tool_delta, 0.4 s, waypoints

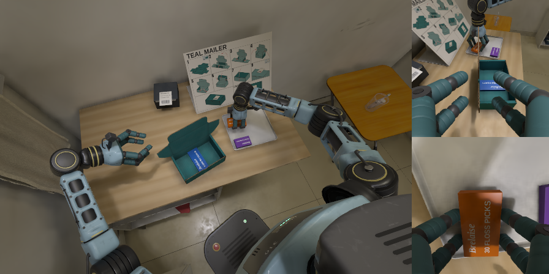R 140 872 500, 0 100 0, 8 0 -100, 43, tips 18 -29 130, 19 30 130, -19 30 130, -19 -29 131. L -213 625 270, 74 50 45, 51 0 -86, 30, tips 19 23 131, 19 -23 131, -19 -24 132, -19 23 131. Base. Camera 1701, -1 90 43, 100 1 0

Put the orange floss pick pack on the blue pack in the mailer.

R498523435500499528485t500507499i500487497m500487497r500512498 L500501500500500500501t500499500i500500500m500500500r500500500 B500500500
